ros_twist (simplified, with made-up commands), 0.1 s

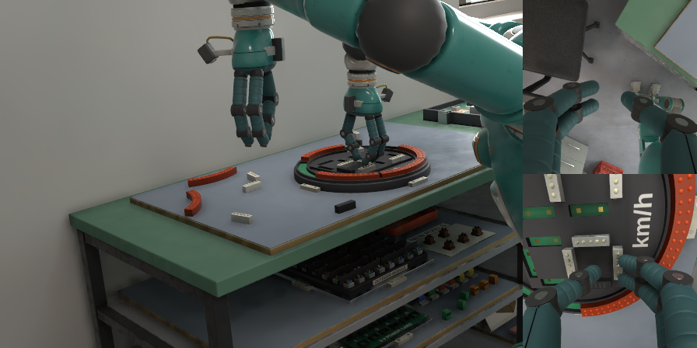R 417 -147 72, 4 -2 -100, -86 51 -4, 18, tips 0 -18 145, 12 17 146, -12 17 147. L 450 345 239, 1 5 -100, 0 -100 -5, 24, tips 0 21 145, 12 -20 146, -12 -20 146. Base. Camera 85 1278 463, 35 -89 -27, -94 -34 -9

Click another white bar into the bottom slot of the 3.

right_twist: {linear: {x: 0.009, y: -0.006, z: -0.015}, angular: {x: -0.05, y: -0.14, z: 0.00}}
right_gripper: {position: 0.019}
right_thumb: {thumb_x: 0.000, thumb_y: 0.000, thumb_z: 0.000}
right_index: {index_x: 0.000, index_y: 0.000, index_z: 0.000}
right_middle: {middle_x: 0.000, middle_y: 0.000, middle_z: 0.000}
left_twist: {linear: {x: 0.000, y: 0.000, z: 0.000}, angular: {x: 0.00, y: 0.00, z: 0.00}}
left_gripper: {position: 0.023}
left_thumb: {thumb_x: 0.000, thumb_y: 0.000, thumb_z: 0.000}
left_index: {index_x: 0.000, index_y: 0.000, index_z: 0.000}
left_middle: {middle_x: 0.000, middle_y: 0.000, middle_z: 0.000}
cmd_vel: {linear: {x: 0.000, y: 0.000}, angular: {z: 0.00}}
